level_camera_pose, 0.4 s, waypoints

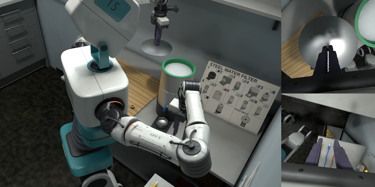R 212 845 697, 0 100 0, 84 0 -54, 32. L 129 730 1265, -2 100 0, 37 1 -93, 5. Base. Camera 1119, 3 66 75, 100 -5 0
R553711424500600500584500446032 L532682566498600500537501407005 B500500500

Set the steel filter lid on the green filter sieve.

L555681539499600500567500425000
